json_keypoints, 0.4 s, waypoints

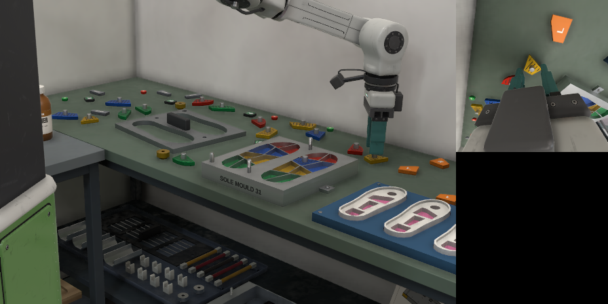R 793 -389 36, 0 0 -100, -97 -23 0, 37. Base. Camera -705 -481 531, 91 25 -33, 27 -96 1
{"arm": {"points": [793.5, -390.0, 156.4, 820.7, -383.1, 36.3, 765.7, -395.8, 36.4]}, "base": [0.0, 0.0, 0.000]}

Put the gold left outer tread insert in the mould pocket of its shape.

{"arm": {"points": [793.7, -389.8, 144.3, 814.0, -384.7, 24.3, 773.2, -394.2, 24.3]}, "base": [0.1, -0.1, 0.000]}
